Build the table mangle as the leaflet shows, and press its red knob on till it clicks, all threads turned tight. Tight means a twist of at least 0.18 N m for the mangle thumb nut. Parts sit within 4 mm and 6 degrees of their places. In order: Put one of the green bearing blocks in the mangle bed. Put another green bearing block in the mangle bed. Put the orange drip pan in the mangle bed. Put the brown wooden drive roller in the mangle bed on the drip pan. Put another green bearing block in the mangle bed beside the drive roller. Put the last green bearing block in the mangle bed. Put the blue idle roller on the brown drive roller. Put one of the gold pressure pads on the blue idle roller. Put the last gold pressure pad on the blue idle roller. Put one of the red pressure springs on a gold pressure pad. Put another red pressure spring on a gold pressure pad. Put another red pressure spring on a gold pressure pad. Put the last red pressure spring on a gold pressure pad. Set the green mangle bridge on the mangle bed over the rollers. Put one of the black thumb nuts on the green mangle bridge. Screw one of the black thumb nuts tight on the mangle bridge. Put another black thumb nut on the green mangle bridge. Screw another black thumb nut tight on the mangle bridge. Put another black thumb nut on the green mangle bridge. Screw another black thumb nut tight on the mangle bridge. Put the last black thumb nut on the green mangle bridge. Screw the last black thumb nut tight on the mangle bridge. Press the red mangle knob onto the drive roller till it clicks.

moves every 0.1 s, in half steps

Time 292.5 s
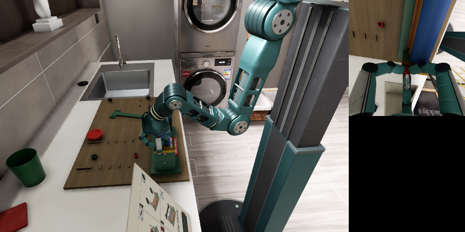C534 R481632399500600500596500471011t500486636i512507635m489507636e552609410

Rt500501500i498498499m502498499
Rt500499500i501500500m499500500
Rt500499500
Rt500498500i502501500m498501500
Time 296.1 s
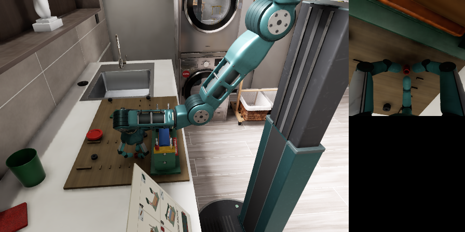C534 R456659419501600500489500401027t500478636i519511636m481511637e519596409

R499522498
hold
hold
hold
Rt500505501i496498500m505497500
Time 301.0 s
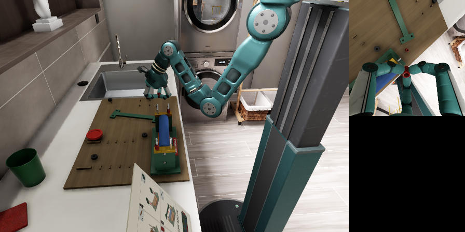C534 R481613466502595530593487535010t500485636i511507636m489507637e536603431

R504494469453552512500i496496497m505495496
R494492477459544510500i496496497m505495496
R486492484467534507500i496496497m505495496
R484500495480522505500i496496497m505495496
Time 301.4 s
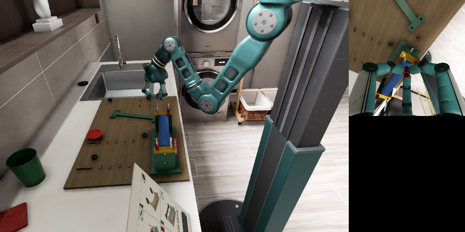C534 R479612460500600503600499508010t500485636i511507636m489507637e535602435

R486508503490510501500i496496497m505495496
R492508503i496496497m505495496
Ri496496496m505495495
Ri496496496m505495495
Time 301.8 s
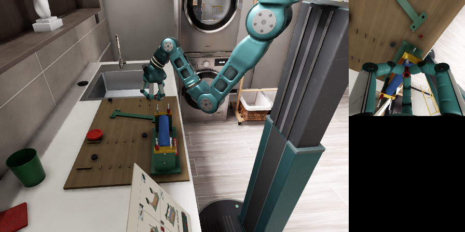C534 R477613461500600500600500506010t500485636i511507636m489507636e534601436

Ri496496497m505495496
R500502500i496496497m505495496
R502514499i496496497m505495496
R501528497501500502500i496496497m505495496
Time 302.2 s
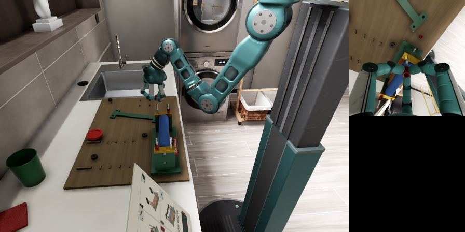C534 R477615461500600500600500506011t500485636i512507636m489507636e535602435

R501528497i496496497m505495496
R502520499i496496497m505495496
R502516499i496496497m505495496
R500514500i496496497m505495496
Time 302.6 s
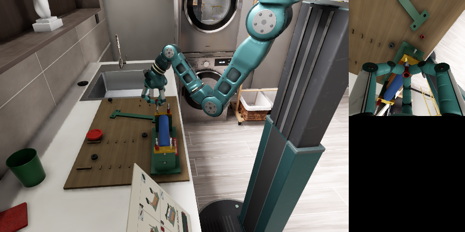C534 R478620460499600500600501506011t500485636i512507636m489507636e538603433

R500518500i496496497m505495495
R500524500i496496497m505495495
R500536500i496496497m505495495
R500544500i496496497m505495496
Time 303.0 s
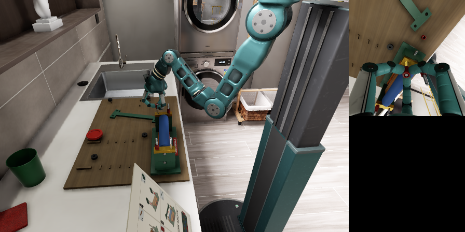C534 R478626461499600500600501506011t500485636i512507636m489507636e541605431

R500544500i496496497m505495496
R500536500i496496497m505495496
R500520500i496496497m505495496
Ri496496497m505495496
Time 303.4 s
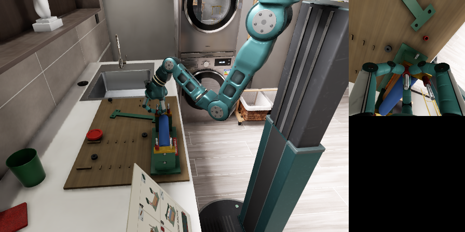C534 R478632461499600500600501506011t500485636i512507636m489507636e544606429

Rt500504497i496496497m505495496
Rt500505497i496496497m505494496
Rt500503498i497497498m504496497
Rt500501499i499499499m501498499
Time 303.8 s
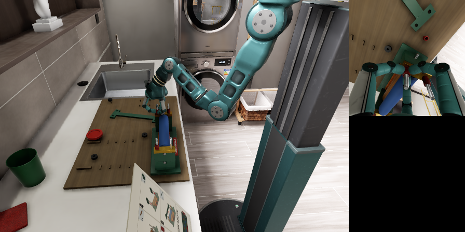C534 R478632461499600500600501506011t500485636i512507636m488507636e544606429

Rt500499500i501500500m499500500
Rt500499500i501501500m499501500
Rt500498500i502501500m498501500
Rt500497500i502501500m498501500
Rt500494500i505503500m494503500
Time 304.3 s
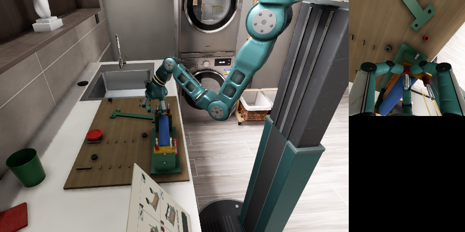C534 R478632461499600500600501506016t500483636i514508636m486508636e544606429

Ri505503500
hold
Rm498501500
R500496500
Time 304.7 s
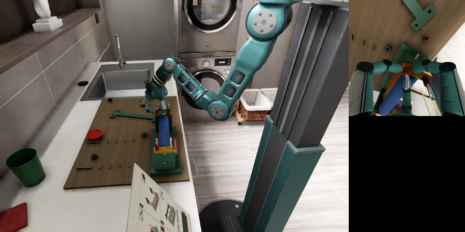C534 R478632461499600500600501506027t500478636i518511636m481511636e544606429

R500480500
R500460500
R500440500
R499422504500502500500
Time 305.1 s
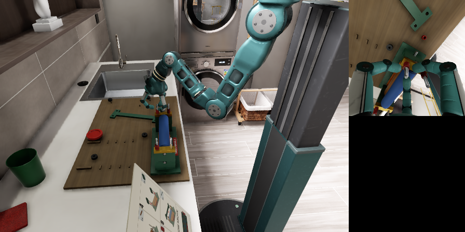C534 R478624461499600501600501506027t500478636i519511636m481511636e541605431

R494406519506506504500
R491398535512512511500
R493392547517518518500
R497392554520520521500
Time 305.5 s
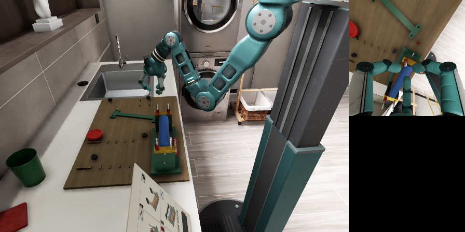C534 R476603467491599509600509498027t500478636i519511636m481511636e532599439

R501396552520522521500
R506404549518522521500
R510422543517520520500
R514440535515518518500
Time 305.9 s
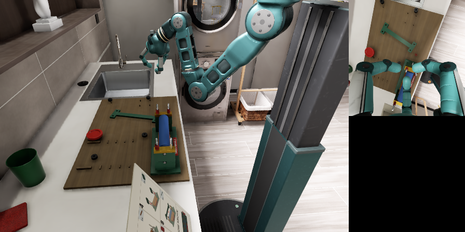C534 R477583478479595524596525485027t500478636i519511636m481511636e526593446

R515468525511516513500
R514492516506512506500
hold
R503502501503502501500
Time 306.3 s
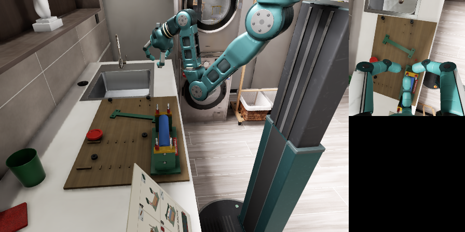C534 R479579482475592531592532479027t500478636i519511636m481511636e527594447

hold
hold
hold
B500500503
